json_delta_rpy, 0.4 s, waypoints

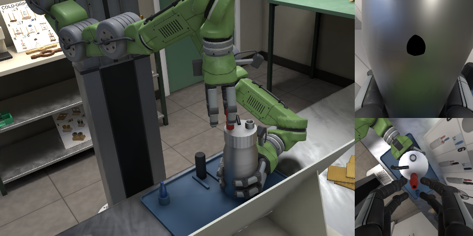R 613 3 221, 0 0 -100, 89 -46 0, 26, tips 19 -21 146, 18 21 146, -18 20 146, -18 -20 146. L 642 1 49, 22 -97 -13, -98 -22 0, 30, tips 18 26 143, 18 -21 143, -18 -21 143, -18 22 143. Base. Camera 1205 -391 638, -78 38 -50, 48 87 -9

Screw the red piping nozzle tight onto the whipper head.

{"right": {"position": {"x": 13.5, "y": 0.3, "z": 1.9}, "rotation": {"roll": -0.1, "pitch": 0.2, "yaw": 35.4}, "grip": 0.20, "thumb": {"thumb_x": 0.0, "thumb_y": -0.2, "thumb_z": -0.1}, "index": {"index_x": 0.0, "index_y": -0.7, "index_z": 0.0}, "middle": {"middle_x": 0.0, "middle_y": 0.4, "middle_z": 0.1}, "ring": {"ring_x": 0.0, "ring_y": 0.1, "ring_z": 0.0}}, "left": {"position": {"x": 0.3, "y": -0.1, "z": -0.4}, "rotation": {"roll": 0.2, "pitch": 0.0, "yaw": 0.0}, "grip": 0.12, "thumb": {"thumb_x": 0.0, "thumb_y": -24.7, "thumb_z": -9.7}, "index": {"index_x": 1.0, "index_y": 20.0, "index_z": -4.0}, "middle": {"middle_x": 2.0, "middle_y": 30.0, "middle_z": -12.0}, "ring": {"ring_x": 2.0, "ring_y": -30.0, "ring_z": -11.0}}, "base": {"forward": -0.1, "left": 0.1, "turn_left": 0.0}}
